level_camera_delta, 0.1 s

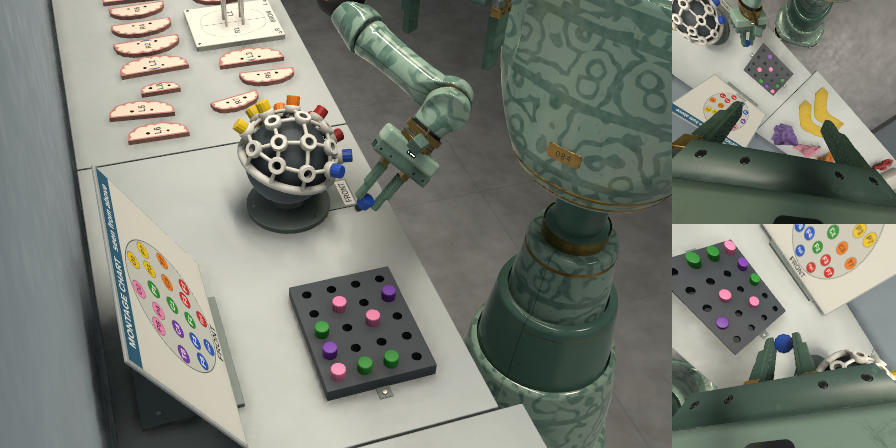R 78 973 1096, -61 71 -35, -79 -58 20, 24. L 150 547 910, 0 100 0, 74 0 -67, 110. Base. Camera 1959, 1 69 73, 100 -2 0

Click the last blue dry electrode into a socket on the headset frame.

R503490543501504516489 L500500500500500500500 B500500500
